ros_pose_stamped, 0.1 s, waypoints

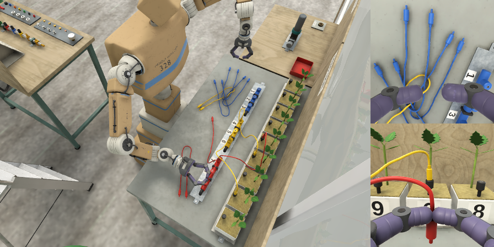R 532 -390 964, 100 -1 -2, -1 -100 0, 0, tips 0 -8 131, 0 8 132. L 359 328 1035, 7 0 -100, 94 35 7, 18, tips 0 17 130, 0 -17 131. Base. Camera 634 -775 2083, -27 45 -85, 86 51 0
right_pose: {position: {x: 0.5324, y: -0.3905, z: 0.9640}, orientation: {x: 0.714, y: -0.005, z: 0.700, w: 0.003}}
right_gripper: {position: 0.0000}
right_thumb: {thumb_x: 0.0000, thumb_y: -0.0078, thumb_z: 0.1313}
right_index: {index_x: 0.0000, index_y: 0.0077, index_z: 0.1322}
left_pose: {position: {x: 0.3594, y: 0.3277, z: 1.0351}, orientation: {x: 0.571, y: 0.820, z: 0.022, w: 0.028}}
left_gripper: {position: 0.0180}
left_thumb: {thumb_x: 0.0000, thumb_y: 0.0175, thumb_z: 0.1301}
left_index: {index_x: 0.0000, index_y: -0.0172, index_z: 0.1305}
base: {forward: 0.0000, left: 0.0000, turn_left: 0.000}

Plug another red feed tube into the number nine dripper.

right_pose: {position: {x: 0.5321, y: -0.3904, z: 0.9640}, orientation: {x: 0.717, y: -0.005, z: 0.697, w: 0.004}}
right_thumb: {thumb_x: 0.0000, thumb_y: 0.0074, thumb_z: 0.1200}
right_index: {index_x: 0.0000, index_y: -0.0161, index_z: 0.1141}
left_pose: {position: {x: 0.3591, y: 0.3279, z: 1.0352}, orientation: {x: 0.571, y: 0.820, z: 0.022, w: 0.028}}
left_gripper: {position: 0.0183}
left_index: {index_x: 0.0000, index_y: -0.0174, index_z: 0.1310}
base: {forward: 0.0000, left: 0.0008, turn_left: 0.000}
